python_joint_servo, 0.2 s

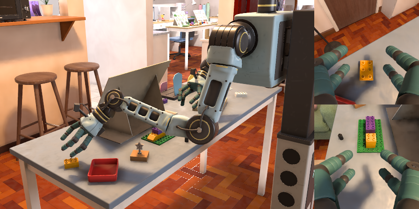R joints 12 31 -35 118 69 -69 43, 394 8 909, 1 78 -63, 100 -1 0, 44, tips 19 -30 131, 19 30 131, -19 30 132, -19 -29 131. L joints 1 18 19 101 -18 -68 135, 506 556 879, 42 66 -63, 84 -54 -1, 61, tips 19 39 131, 19 -38 131, -19 -39 131, -19 39 131. Torso joints 734. Base. Camera -325 1104 1353, 60 -73 -33, -78 -63 -1
right.servo_j([0.205, 0.543, -0.611, 2.063, 1.200, -1.199, 0.751])
right.gripper.move(0.044)
right.move_thumb(0.019, -0.030, 0.131)
right.move_index(0.019, 0.030, 0.131)
right.move_middle(-0.019, 0.030, 0.132)
right.move_ring(-0.019, -0.029, 0.131)
left.servo_j([0.010, 0.308, 0.326, 1.764, -0.306, -1.179, 2.356])
left.gripper.move(0.061)
left.move_thumb(0.019, 0.039, 0.131)
left.move_index(0.019, -0.038, 0.131)
left.move_middle(-0.019, -0.039, 0.131)
left.move_ring(-0.019, 0.039, 0.131)
torso.move(0.734)
base.move(0.000, 0.000, 0.000)

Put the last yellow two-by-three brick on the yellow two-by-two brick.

right.servo_j([0.205, 0.543, -0.611, 2.062, 1.201, -1.199, 0.750])
right.move_ring(-0.019, -0.030, 0.131)
left.servo_j([-0.002, 0.303, 0.327, 1.750, -0.310, -1.148, 2.368])
left.gripper.move(0.059)
left.move_thumb(0.019, 0.036, 0.131)
left.move_index(0.019, -0.036, 0.131)
left.move_middle(-0.019, -0.036, 0.131)
left.move_ring(-0.019, 0.036, 0.131)
